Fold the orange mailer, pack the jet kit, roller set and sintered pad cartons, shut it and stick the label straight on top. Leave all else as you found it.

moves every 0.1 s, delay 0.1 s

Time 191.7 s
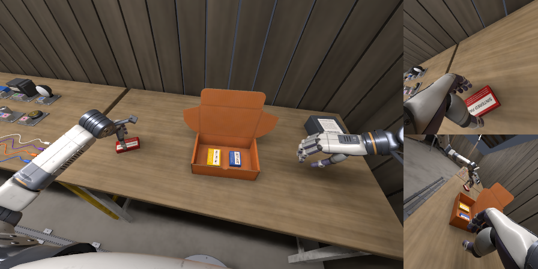C548 R586603320476597510410474536026t515526624i521568625m504568625r487568622l472570609e640570232 L415635367500600500533500405076t515499625i521408626m504409625r488409621l472407608e381596272

L500510500i500504500m500505500r500505500l500505501
Lt500498500i500504500m500505500r500505500l500502500
Li500504500m500505500r500505500l499500499
Lt500498500i500504500m500505500r500505500l499498499
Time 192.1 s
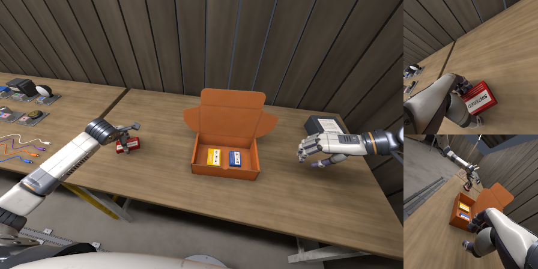C548 R586603320476597510410474536026t515526624i521568625m504568625r487568622l472570609e640570232 L415639367500600500533500405067t515497625i521413626m504415625r488415621l474417611e381597271

Li500504500m500505500r500505500l499497498
Lt500498500i500504500m500505500r500505500l499496498
Li500505500m500505500r500505500l499492498
Lt500498500i500505500m500505500r500505500
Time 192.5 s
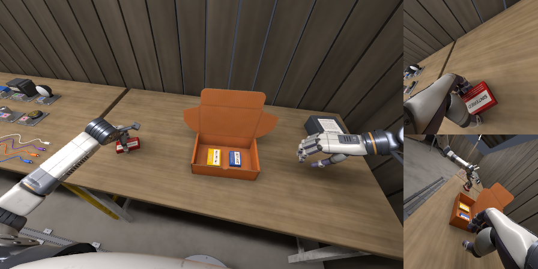C548 R586603320476597510410474536026t515526624i521568625m504568625r487568622l472570609e640570232 L415639367500600500533500405060t515495625i521418626m504421626r488421621l473417611e381597271

Li500505500m500505500r500505500
Lt500503500i500505500m500501500r500505500
Li500506500m500499500r500499500
L500496500i500506500
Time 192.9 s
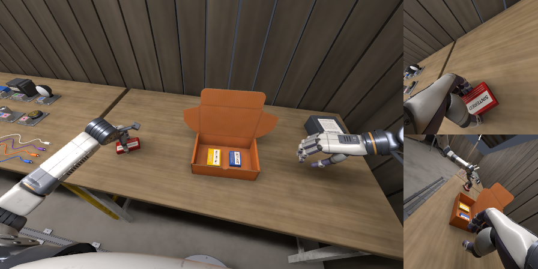C548 R586603320476597510410474536026t515526624i521568625m504568625r487568622l472570609e640570232 L415639367500600500533500405057t515496625i521424626m504424626r488426622l472410609e381597271

L500489500t500502500i500501500m500501500r499500500l500499500
L500477500t500496500i500502499m500503499r500501500
L500464499t500490500i500503499m500504499
L500457499t500488500i500505499m500504499r500502500l500499500
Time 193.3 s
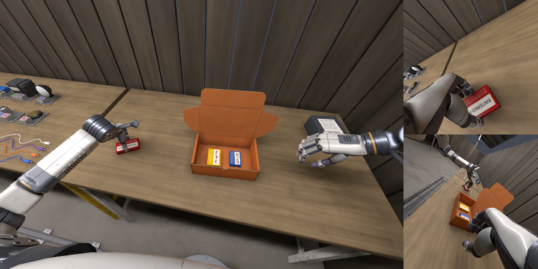C548 R586603320476597509410474536026t515526624i521568625m504568625r487568622l472570609e640570232 L415634367500600500533500405057t515498625i521427626m504425626r487425622l473410609e380595272

L500454500t500490499i500505499m500504499
L500466500t500497499i500503500m500504500r500505500l500504500
L500486500t500495500i500502501m500504501r500505500
Lt500495500i500502501r500505500l500505500
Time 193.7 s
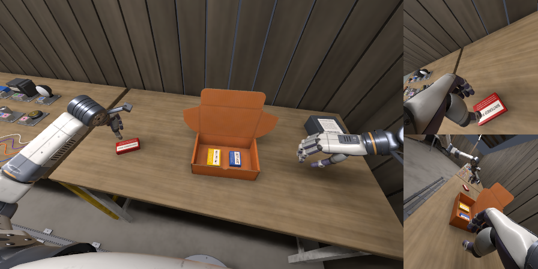C548 R586603320476597510410474536026t515526624i521568625m504568625r487568622l472570609e640570232 L415616367500600500532500405039t515486624i521433625m504430625r488429622l473412609e378589276

Li500503500m500504500r500505500l500505500
L500500500t500495500i500505500m500505500r500505500l500505500
Lt500495500i500505500m500505500r500505500l500505500
Lt500495500i500504500m500505500r500505500l500505500
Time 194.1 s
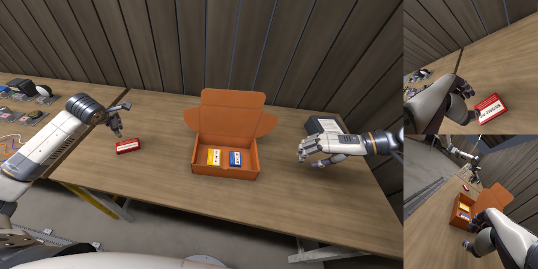C548 R586603320476597510410474536026t515526624i521568625m504568625r487568622l472570609e640570232 L415616367500600500532500405029t515480624i521436625m504435625r488435622l473419609e378589276

Lt500503500i500488500m500488500r500490500l500502500
L500503500t499517500i500474500m500475500r500474500l500489500
L500506500t499525500i500471501m500469500r500472501l500483498
L499508500t500520500i500477500
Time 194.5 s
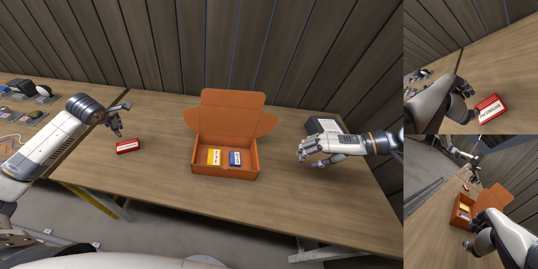C548 R586603320476597510410474536026t515526624i521568625m504568625r487568622l472570609e640570232 L415616367500600500533500405041t515482625i521427626m504426626r487427622l473419610e378589276

L499507500i500488499m500489499r500488499l500492497
L500507500
L500507500
L500507500
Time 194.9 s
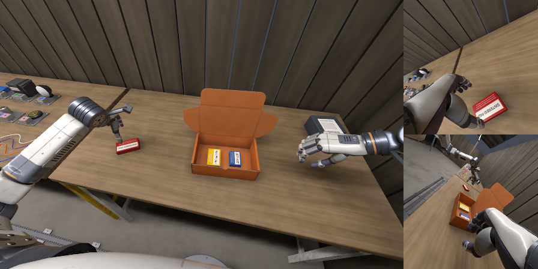C548 R586603320476597510410474536026t515526624i521568625m504568625r487568622l472570609e640570232 L415620367500600500533500405083t515502625i521404625m504404625r487404622l472403606e379591275

L500506500
hold
hold
L500504500i500502500m500502500r500502500l500501500
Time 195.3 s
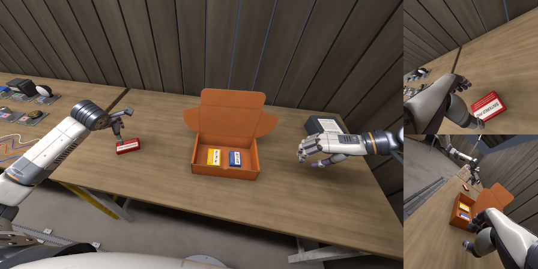C548 R586603320476597510410474536026t515526624i521568625m504568625r487568622l472570609e640570232 L415621367500600500533500405083t515502625i521404625m504404625r487403621l472403606e379591275

L503522496500499500500t500496499i500506500m500506500r500505500l500504502
L507541493r500506500l500503501
L506541494t500496500i500506500m500505500r500505500l500506502
L502531498t500494500i500506500m500505500r500505500l500510502
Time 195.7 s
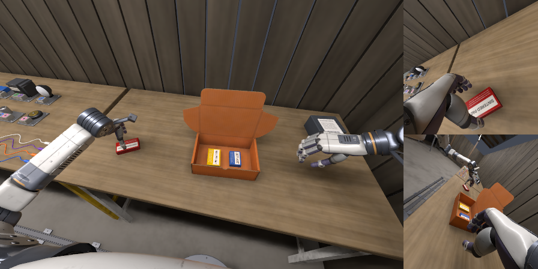C548 R586603320476597510410474536026t515526624i521568625m504568625r487568622l472570609e640570232 L416631366500600500533500406075t515499624i521409625m504409625r487408621l472406607e380595272

L500516500t500493500i500506500m500505500r500505500l500510502
L500506500i500506500m500505500r500505500l500507501
L500500500t500495500i500506500m500505500r500505500l500505500
Lt500495500i500505500m500505500r500505500l500504500
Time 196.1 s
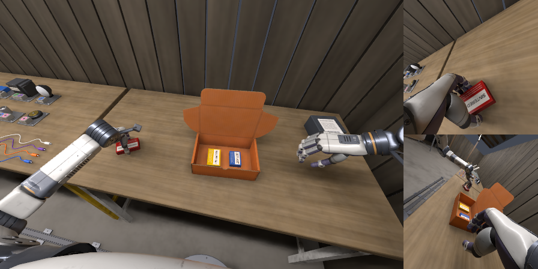C548 R586603320476597510410474536026t515526624i521568625m504568625r487568622l472570609e640570232 L417639365500600500533500406061t515492624i521416625m504415625r488414621l472417610e382598270

Lt500494500i500499500m500505500r500505500l500504500
Lt499500500i500498500m500505500r500505500l500504500
Lt500499500i500501500m500499500r500506500l500501500
Lt500494500i500505500m500501500r500501500
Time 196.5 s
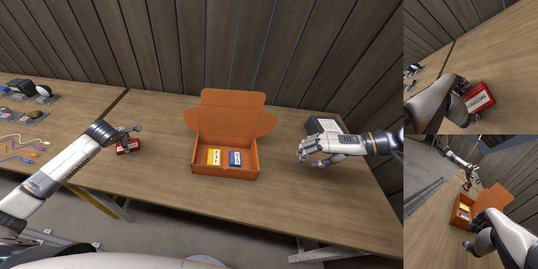C548 R586603320476597510410474536026t515526624i521568625m504568625r487568622l472570609e640570232 L417639365500600500533500406057t515490624i521417625m504420625r488420621l473422609e382598270

Lt500488500i500507500
Lt500486500i500506500m500502500r500502500
Lt500488499r500502500
L500499500i500508499m500504499l500502500
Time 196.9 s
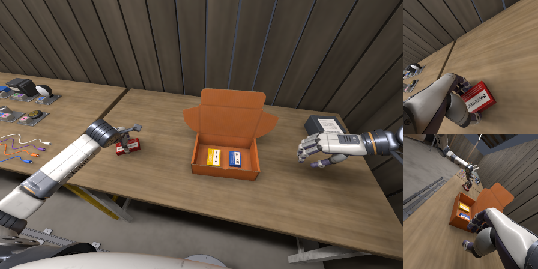C548 R586603320476597510410474536026t515526624i521568625m504568625r487568622l472570609e640570232 L417639365500600500533500406054t516488625i521419625m504419625r487419622l472422609e382598270

L500493500r500503500
L500484500t500489499
L500470500
L500458500
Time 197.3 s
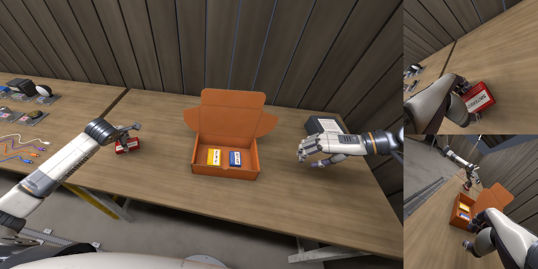C548 R586603320476597509410474536026t515526624i521568625m504568625r487568622l472570609e640570232 L417636365500600500533500406053t516488624i521420625m504420625r487420622l472423609e381597271

L500453501
L500457500499500500500
L500472500
hold
